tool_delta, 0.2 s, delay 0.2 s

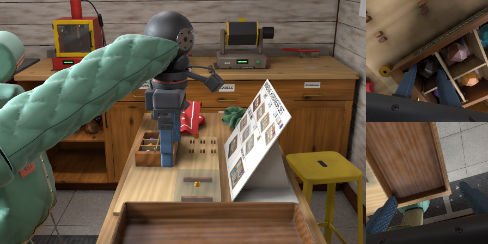R -26 312 735, 0 100 0, -10 0 -100, 110. L -65 569 1450, 0 100 0, -74 0 -68, 36. Camera 628, 0 34 94, 100 1 0

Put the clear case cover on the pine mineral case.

R499500500 L533519445500500492500
